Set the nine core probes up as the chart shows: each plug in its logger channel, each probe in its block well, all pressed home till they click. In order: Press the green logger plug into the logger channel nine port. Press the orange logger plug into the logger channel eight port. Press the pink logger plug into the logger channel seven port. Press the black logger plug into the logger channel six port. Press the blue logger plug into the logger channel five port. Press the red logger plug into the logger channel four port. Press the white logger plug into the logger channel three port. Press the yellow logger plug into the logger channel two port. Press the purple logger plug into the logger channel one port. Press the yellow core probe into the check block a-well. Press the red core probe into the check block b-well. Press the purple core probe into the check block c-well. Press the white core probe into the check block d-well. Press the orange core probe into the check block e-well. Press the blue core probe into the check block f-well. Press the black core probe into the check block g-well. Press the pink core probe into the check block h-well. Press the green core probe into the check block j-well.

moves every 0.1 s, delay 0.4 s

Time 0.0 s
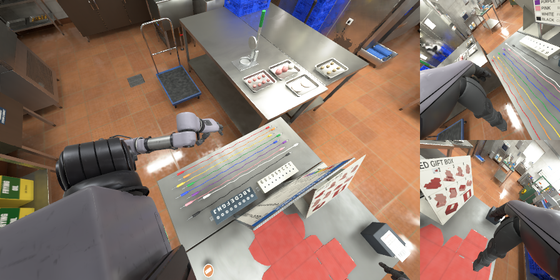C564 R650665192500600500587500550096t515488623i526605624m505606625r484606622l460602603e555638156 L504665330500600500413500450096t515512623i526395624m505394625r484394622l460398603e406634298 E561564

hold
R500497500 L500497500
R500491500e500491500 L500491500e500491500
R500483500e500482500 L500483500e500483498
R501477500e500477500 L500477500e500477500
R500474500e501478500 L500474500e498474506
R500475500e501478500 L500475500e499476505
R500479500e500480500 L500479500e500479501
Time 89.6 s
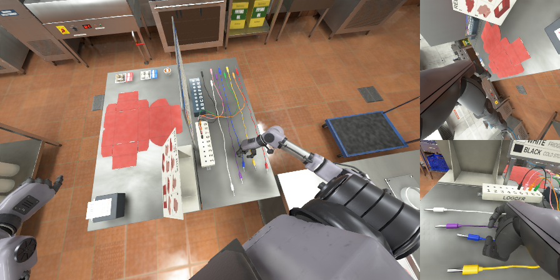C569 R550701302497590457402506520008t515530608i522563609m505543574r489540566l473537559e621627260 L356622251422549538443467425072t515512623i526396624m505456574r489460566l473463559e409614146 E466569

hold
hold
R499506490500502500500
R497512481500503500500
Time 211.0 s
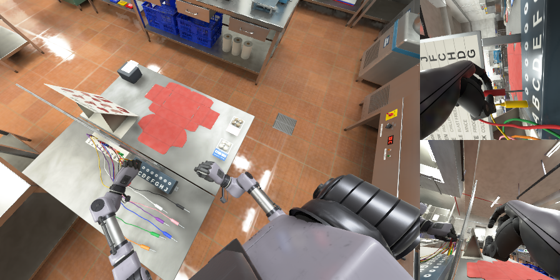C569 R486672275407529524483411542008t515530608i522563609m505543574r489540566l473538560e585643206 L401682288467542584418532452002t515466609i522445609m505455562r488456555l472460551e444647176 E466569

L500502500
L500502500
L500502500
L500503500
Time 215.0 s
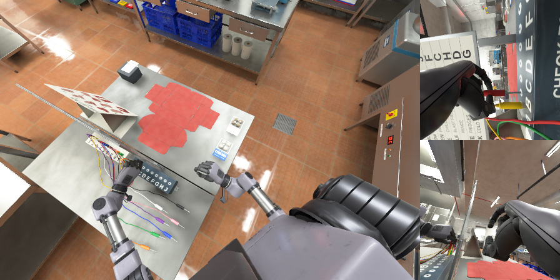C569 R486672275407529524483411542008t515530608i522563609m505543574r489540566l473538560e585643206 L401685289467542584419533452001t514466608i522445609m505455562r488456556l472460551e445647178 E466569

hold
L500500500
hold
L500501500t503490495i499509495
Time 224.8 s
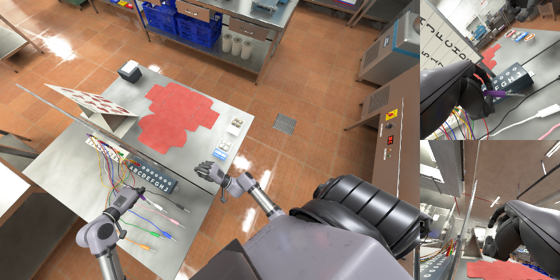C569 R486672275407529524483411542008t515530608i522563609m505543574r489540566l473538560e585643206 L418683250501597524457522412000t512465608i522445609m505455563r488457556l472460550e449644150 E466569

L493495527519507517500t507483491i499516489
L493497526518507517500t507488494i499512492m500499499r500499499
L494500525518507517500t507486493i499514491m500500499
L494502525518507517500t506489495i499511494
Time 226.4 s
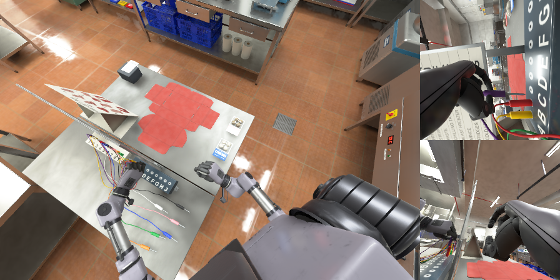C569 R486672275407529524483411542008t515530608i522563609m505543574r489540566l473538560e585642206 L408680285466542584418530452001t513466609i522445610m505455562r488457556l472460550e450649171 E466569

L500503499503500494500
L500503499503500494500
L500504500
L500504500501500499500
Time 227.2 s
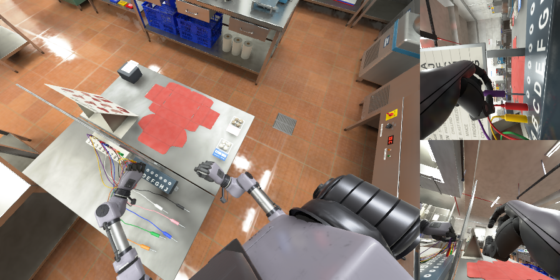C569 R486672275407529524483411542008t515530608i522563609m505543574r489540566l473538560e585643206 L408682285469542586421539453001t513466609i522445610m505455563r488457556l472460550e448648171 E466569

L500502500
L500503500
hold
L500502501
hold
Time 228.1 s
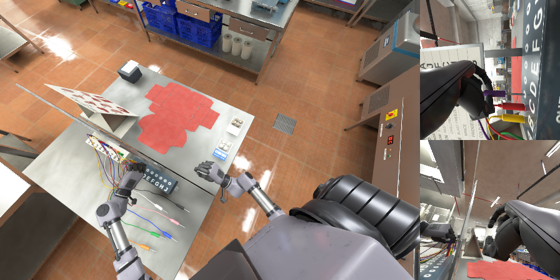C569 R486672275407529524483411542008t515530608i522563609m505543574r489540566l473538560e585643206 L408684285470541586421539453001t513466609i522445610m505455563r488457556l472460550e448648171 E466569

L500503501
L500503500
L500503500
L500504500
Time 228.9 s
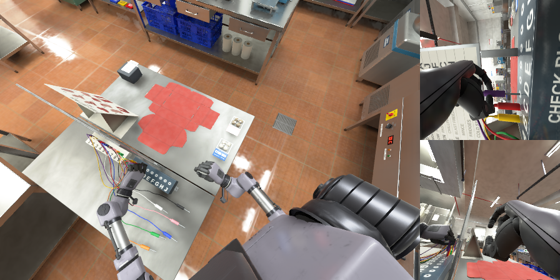C569 R486672275407529524483411542008t515530608i522563609m505543574r489540566l473538560e585643206 L408686285470541586421539453001t513466609i522445610m505455563r488457556l472460550e448648172 E466569

L500504500t504490495i499509494
L500505500
L501506499t504489495i499510494
L501506499t505488494i499512493
L501506499t505486493i499513492
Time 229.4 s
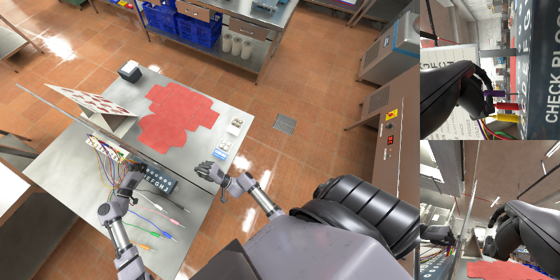C569 R486672275407529524483411542008t515530608i522563609m505543574r489540566l473538560e585642206 L408687285470541586421539453001t513466608i522445610m505455563r488457556l472460550e448648173 E466569

L500505500t504491496i499509495r500500499
L501506499t504490496
L501507499t505489495i499511494
L501508499t505487494i499512493
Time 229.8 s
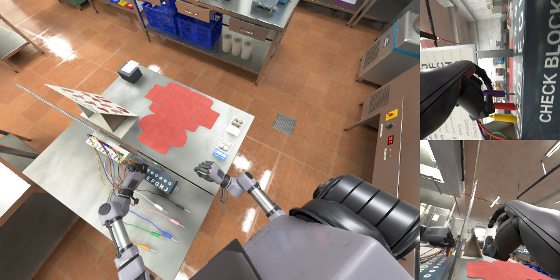C569 R486672275407529524483411542008t515530608i522563609m505543574r489540566l473538560e585643206 L408689285470541586421539453001t513465608i522445609m505455563r488457556l472460550e448648173 E466569

L501509499t506486493i499514491r500500501
L501509499t507485492i499515490
L501507500t507484492i499516490
L501506500
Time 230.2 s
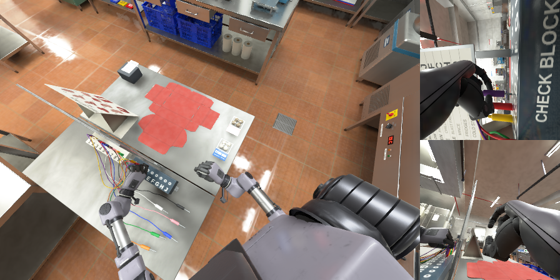C569 R486672275407528524483411542008t515530608i522563609m505543574r489540566l473538560e585643206 L408690285470541586421539453000t512465608i522445609m505455563r488457555l472460550e448648174 E466569

L501506499
L501507499
L501507500
L501507500
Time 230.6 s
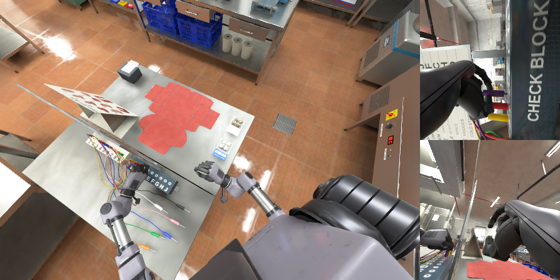C569 R486672275407528524483411542008t515530608i522563609m505543574r489540566l473538560e585643206 L408692285470541586421539453000t512465608i522445609m505455563r488457556l472460550e448648175 E466569

L501506499
hold
hold
L501503499t504492497i499508496
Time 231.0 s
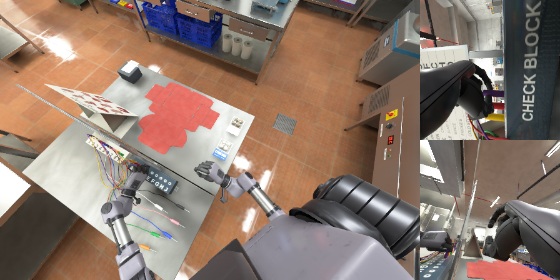C569 R486672275407528524483411542008t515530608i522563609m505543574r489540566l473538560e585643206 L408694285470541586421539453000t511465608i522445609m505455563r488457556l472460550e448648175 E466569

L500500499t501500500i500501500
L501500499t500501500i500499500
L501499498
L501497495t500500499i500499499
L502495490t500501499
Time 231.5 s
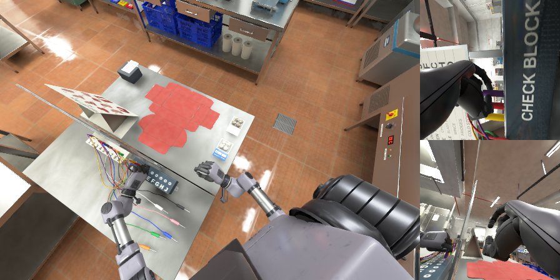C569 R486672275407528524483411542008t515530608i522563609m505543574r489540566l473538560e585643206 L408694285470541586421539453000t511465607i522445609m505455563r488457556l472460550e448648175 E466569

L504492481499500500500t501505500i501495500m500500501
L506489471497500498500t502504501i500494501m500501505r500502504l500501504
L508489465491498493500t503502501m500501506r500501505
L509491465485496488500t503500501i500498500m500500506r500501505l500501504
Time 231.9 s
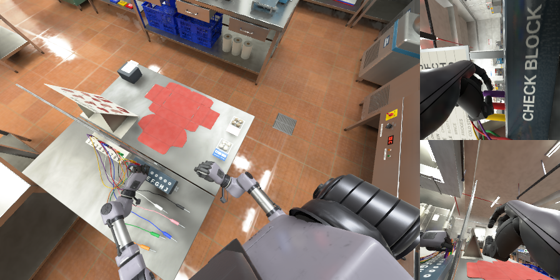C569 R486671275407529524483411542008t515530608i522563609m505543574r489540566l473538560e585642206 L408693284470541586421539453003t511467608i522443610m505455563r488457556l472460550e448648174 E466569

L509493469482495485500m500500506r500501505l500501504
L507496474482494485500t502500500m500501505r500501505l500501504
L506498477481494485500m500501504r500501504l500501504
L507500479481494484500
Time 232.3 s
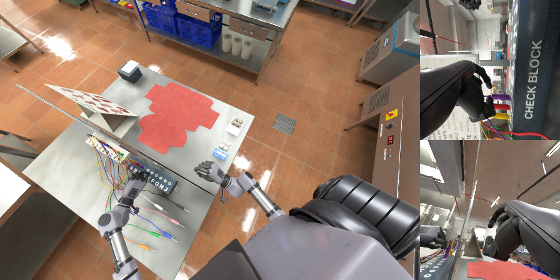C569 R486672275407528524483411542008t515530608i522563609m505543574r489540566l473538560e585643206 L411690273471548582423539450009t513470608i522438610m505456567r488458559l472461553e449647160 E466569

L506502481482495485500
L505503482481495485500
L505504483480495484500
L505506485481495485500
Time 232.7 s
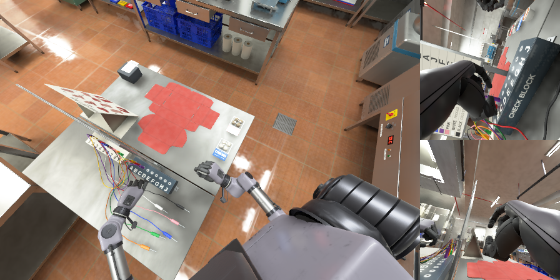C569 R486672275407528524483411542008t515530608i522563609m505543574r489540566l473538560e585643206 L415688260479574563437539433008t515470608i522437609m505457573r489459565l473462558e452644149 E466569

L505507485481495485500
L505508485481494485500
L505510486481494485500
L505513487481495484500
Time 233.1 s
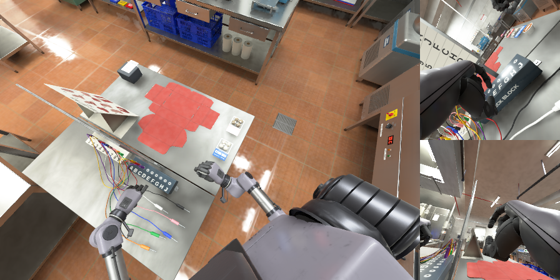C569 R486672275407529524483411542008t515530608i522563609m505543574r489540566l473538560e585643206 L418690251494592539451531419008t516470608i522437609m505457574r489460566l473462559e451644148 E466569

L504515488481495484500
L503517488481495485500
L503518491484496488500
L503518494487497490500
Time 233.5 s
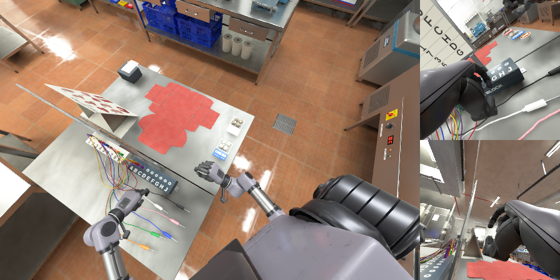C569 R486672275407529524483411542008t515530608i522563609m505543574r489540566l473538560e585642206 L421694243513598513463517408008t516470608i522437609m505457574r489460566l473462559e450644151 E466569

L502517496493499495500
L501515497497500498500
L500510499
L500506500
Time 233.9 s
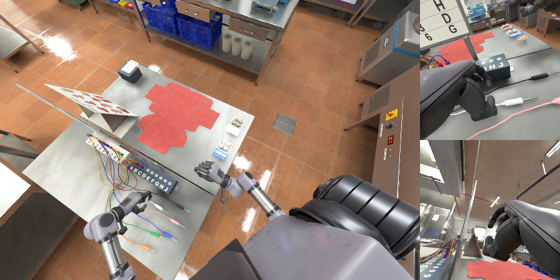C569 R486672275407529524483411542008t515530608i522563609m505543574r489540566l473538560e585642206 L423701238535593489472499404008t516470608i522437609m505457574r489460566l473462559e448646159 E466569

hold
hold
hold
L510506495
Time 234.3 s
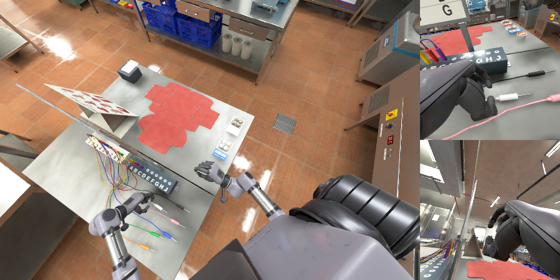C569 R486672275407529524483411542008t515530608i522563609m505543574r489540566l473538560e585642206 L424707236540590483473494404008t516470608i522437609m505457574r489460566l473462559e449647163 E466569

L519513491
L519516490
L511514493
L505512497
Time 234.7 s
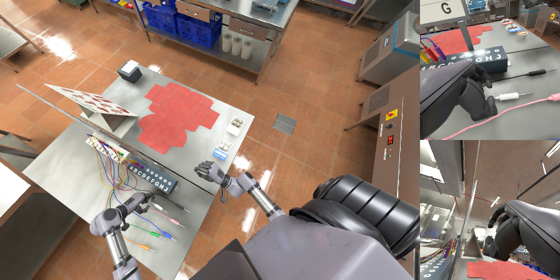C569 R486672275407528524483411542008t515530608i522563609m505543574r489540566l473538560e585643206 L424708236539590483473494404008t516470608i522437609m505457574r489460566l473462559e449647164 E466569

L503509498
L501506499
L500505500
hold
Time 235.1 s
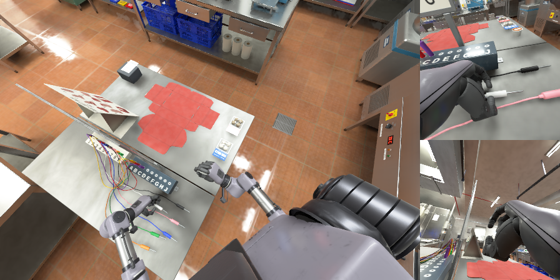C569 R486672275407529524483411542008t515530608i522563609m505543574r489540566l473538560e585642206 L431714232540590483473494404008t516470608i522437609m505457574r489460566l473462559e454648161 E466569

hold
hold
Lt499497500i500503500
Lt499496500i499505500
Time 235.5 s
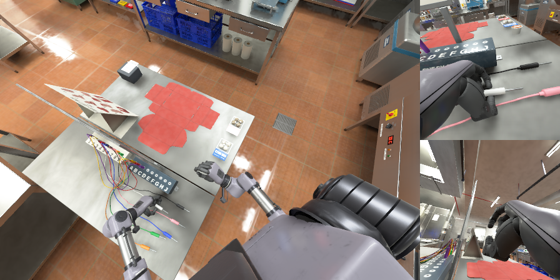C569 R486672275407529524483411542008t515530608i522563609m505543574r489540566l473538560e585642206 L431717232540590483473494404008t516470608i522437609m505457574r489460566l473462559e456649162 E466569

hold
Lt500497501i500505500
Lt500502501i500501500
L500501500t501492497i500509495m500500499r500500499l500500499
Lt502483491i499517488m500500497r500500497l500500497
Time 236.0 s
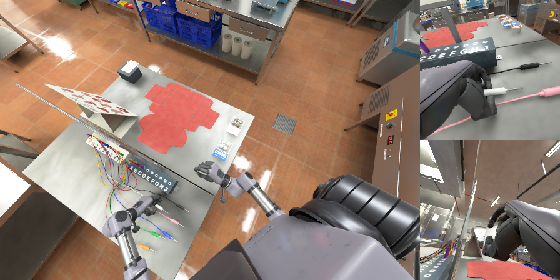C569 R486672275407529524483411542008t515530608i522563609m505543574r489540566l473538560e585643206 L431717232539590483473494404004t516468608i522441610m505457574r489460566l473462559e456649162 E466569

Lt503476487i498522484
L500499500m500500497r500500497
L499497501m500500497r500500497l500500498
L498492502m500500497l500500498
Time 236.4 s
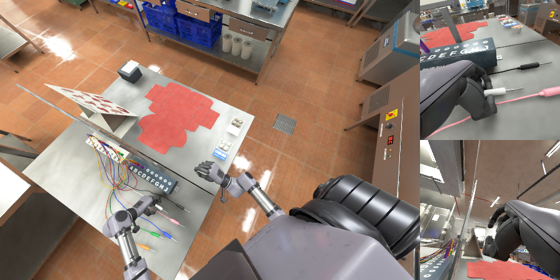C569 R486672275407529524483411542008t515530608i522563609m505543574r489540566l473538560e585643206 L431717232539590483473494404002t516467607i522443609m505457574r489460565l473462559e456649162 E466569

L496485503t506481490i499517489m500500497r500500497l500500498
L494477506501501501500t505486494i499513493m500500497l500499498
L492469511502501502500t504490496i499510495m500500497r500499497l500499498
L490462517506502505500t505489496m500500497r500499497l500499498
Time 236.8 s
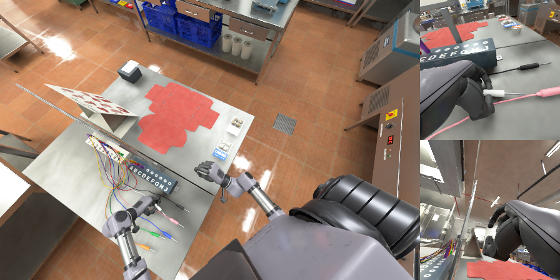C569 R486672275407529524483411542008t515530608i522563609m505543574r489540566l473538560e585642206 L431716232539590483473494404000t512465607i522445608m505457569r489460561l473462556e455649162 E466569

L489459522512504510500t505489495i499511494m500500497l500499498
L490461524516506514500t505486493i499513492m500499498r500499498l500499498
L492468523517506515500t504487494i499512493
L493472523518506516500t504488494m500499499r500498499l500499499
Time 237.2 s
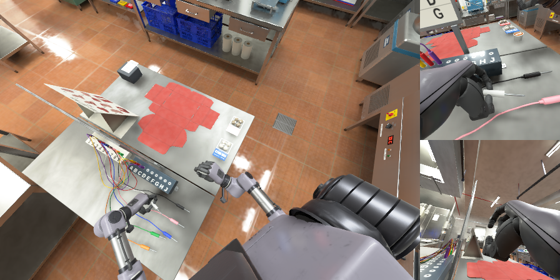C569 R486672275407529524483411542008t515530608i522563609m505543574r489540566l473538560e585642206 L428705236537592485472496404000t512465608i522444609m505457566r488459558l473461553e453648161 E466569

L493477523519506516500t504486493i499513492r500499500
L494481522519506516500t504487494m500499499
L494483522518506516500t505486494
L495486521518507516500t505484492i499515490
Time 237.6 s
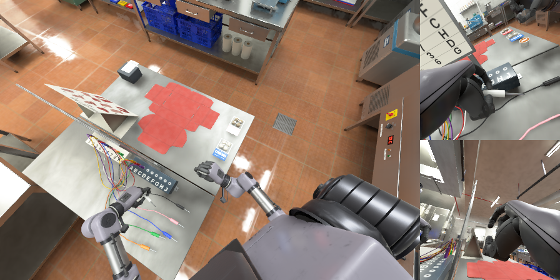C569 R486672275407528524483411542008t515530608i522563609m505543574r489540566l473538560e585643206 L423689247516599505463510408000t513465608i522445609m505456563r488458556l472460551e451647159 E466569

L495488521519507516500i499515491
L496490520519506516500i499515490
L496492519518506515500t506481490i499517488
L496494520518506516500t506479489i498519487
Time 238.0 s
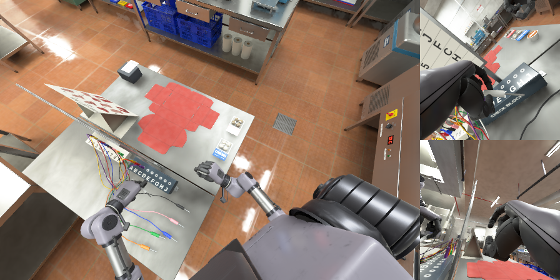C569 R486672275407529524483411542008t515530608i522563609m505543574r489540566l473538560e585643206 L419681257494595531451524416001t513465608i522445609m505455562r488457556l472459551e453648158 E466569

L496496520518506516500t507477487i499521485
L497499519518506516500t507478487i499520485
L497502518519506516500t507482490i499517488
L497504517517506515500t507483491i499516489
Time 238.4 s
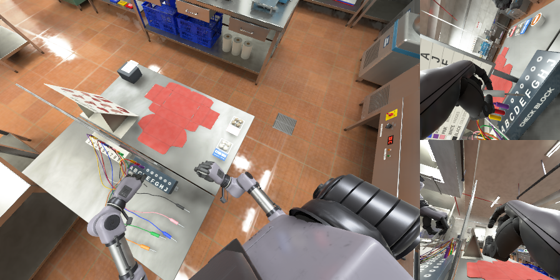C569 R486672275407529524483411542008t515530608i522563609m505543574r489540566l473538560e585643206 L417676267478580556436532430000t512465608i522445609m505455562r488457556l472459551e456648159 E466569

L497505514514505512500t506487494i499513492r500500499
L498507511509503508500i499512493
L499511508504502504500t505489495i499511494
L500510506
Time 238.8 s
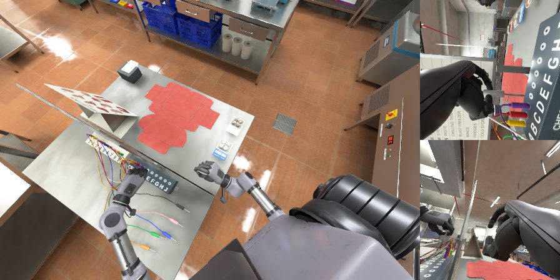C569 R486672275407529524483411542008t515530608i522563609m505543574r489540566l473538560e585642206 L415675275468558575424532443000t512465608i522445609m505455562r488457556l472459551e457649161 E466569

L500507503i499511493r500500501
L500504501500500500500
hold
hold
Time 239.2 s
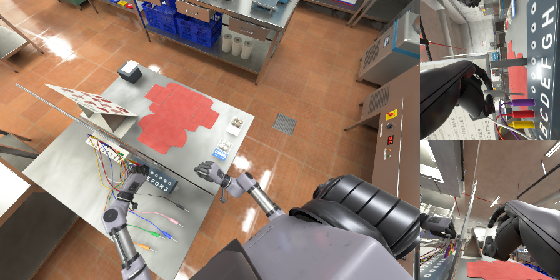C569 R486672275407529524483411542008t515530608i522563609m505543574r489540566l473538560e585642206 L414679281466543584418529451001t513466608i522445610m505455562r488457555l472459551e455649164 E466569

hold
L500501499501500498500
L500503499502500495500
L500504500503500494500
L501503500503500495500
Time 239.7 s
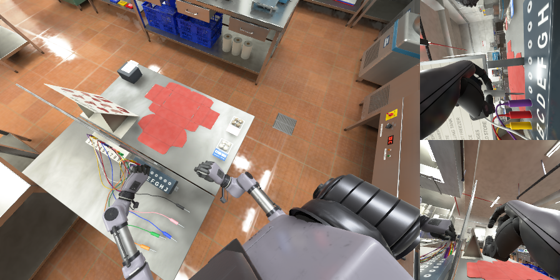C569 R486672275407529524483411542008t515530608i522563609m505543574r489540566l473538560e585643206 L414680282466542584418529451001t513466608i522445610m505455562r488457556l472459551e455649166 E466569

L501503500502500497500
L500504500
hold
hold
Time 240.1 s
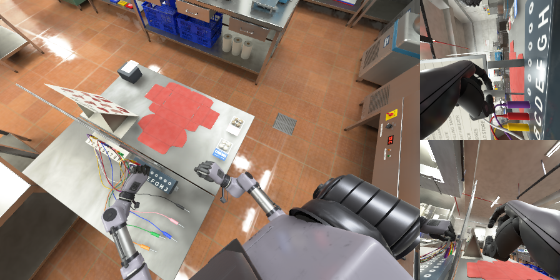C569 R486672275407529524483411542008t515530608i522563609m505543574r489540566l473538560e585643206 L414681281468542585420535452001t513466608i522445610m505455562r488457556l472459551e454649166 E466569

hold
hold
L500501500
hold
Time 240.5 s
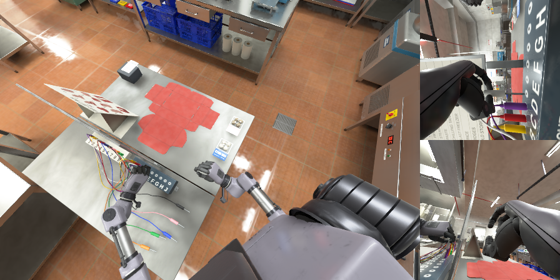C569 R486672275407529524483411542008t515530608i522563609m505543574r489540566l473538560e585643206 L414682281469541586421538453001t513466608i522445610m505455562r488457556l472459551e453649166 E466569

L500501500
L500502500
L500502500
L500502500
L500503500
L500503500
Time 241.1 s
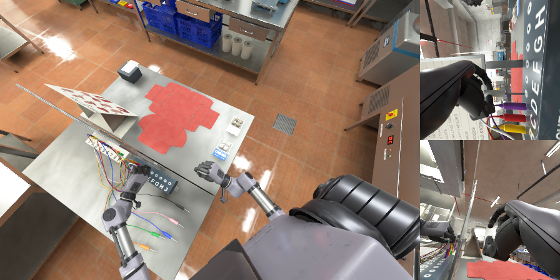C569 R486672275407529524483411542008t515530608i522563609m505543574r489540566l473538560e585643206 L414683281469541586420538453001t513466608i522445610m505455562r488457556l472459551e453649166 E466569

L500503500
L500502500
L500503500
L500504500
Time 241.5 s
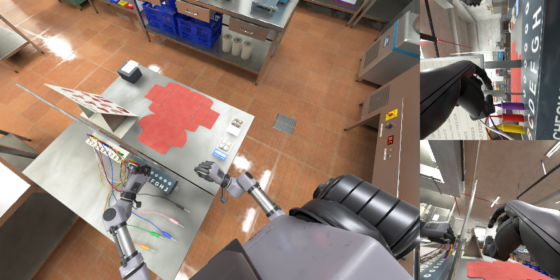C569 R486672275407529524483411542008t515530608i522563609m505543574r489540566l473538560e585643206 L414684281469541586421538453001t513466608i522445610m505455562r488457556l472459551e453649166 E466569

L500504500
L500503500
hold
hold
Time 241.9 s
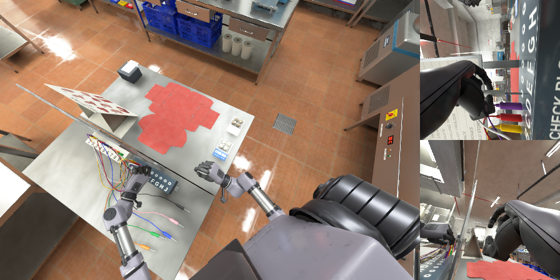C569 R486672275407529524483411542008t515530608i522563609m505543574r489540566l473538560e585643206 L414685281469541586420538453001t513466608i522445610m505455562r488457556l472459551e453649167 E466569

L500500500
hold
hold
L500502500t503489495i499510494
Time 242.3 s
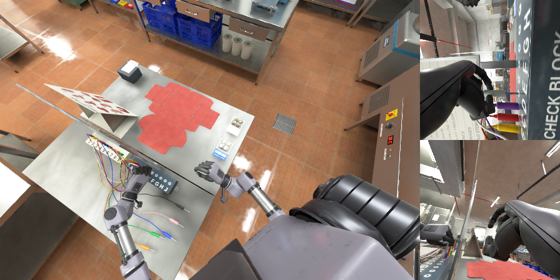C569 R486672275407529524483411542008t515530608i522563609m505543574r489540566l473538560e585643206 L414686281469541586421538453001t513466608i522445610m505455562r488457556l472459551e453649167 E466569

L500504500t503490495i499509494
L500504500t503491496
L500505499i499509495
L500506499t504490496i499510494
L501507499t504488495i499512493
L501505500t504489495i499511493
L500505499t504491496i499509495
